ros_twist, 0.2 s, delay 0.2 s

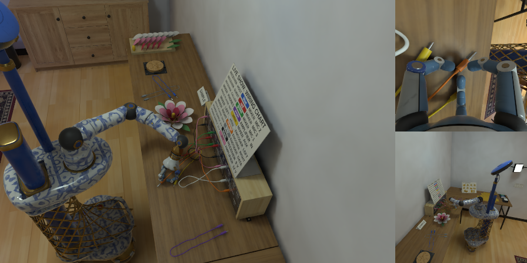R 423 -230 15, -53 -18 -83, -67 68 29, 27, tips 0 -22 133, 19 11 133, -18 10 132. Base. Camera 49 -1073 1430, 38 56 -74, 86 -51 5

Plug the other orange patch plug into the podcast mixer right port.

twist: {linear: {x: 0.001, y: 0.000, z: -0.020}, angular: {x: 0.00, y: 0.00, z: 0.00}}
gripper: {position: 0.028}
thumb: {thumb_x: 0.000, thumb_y: 0.000, thumb_z: 0.000}
index: {index_x: 0.000, index_y: 0.000, index_z: 0.000}
middle: {middle_x: 0.000, middle_y: 0.000, middle_z: 0.000}
cmd_vel: {linear: {x: 0.000, y: 0.000}, angular: {z: 0.00}}
